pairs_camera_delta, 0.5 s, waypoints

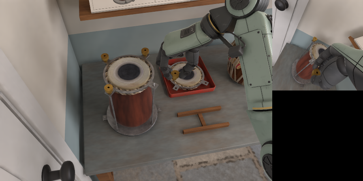R 117 -53 646, 3 60 80, -98 -13 13, 17, tips 20 36 149, 31 71 150, 8 73 149, -13 51 68. Base. Camera 795, -3 -61 -79

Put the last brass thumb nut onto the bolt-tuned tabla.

position x=-62 y=+4 z=-2 rotation rx=-1.3 ry=-10.2 rz=-13.6 grip=-14 thumb thumb_x=+2 thumb_y=+18 thumb_z=-5 index index_x=-1 index_y=-8 index_z=-3 middle middle_x=+0 middle_y=-8 middle_z=-4 ring ring_x=+0 ring_y=-1 ring_z=+0 | base forward=+0 left=+0 turn_left=+0.1
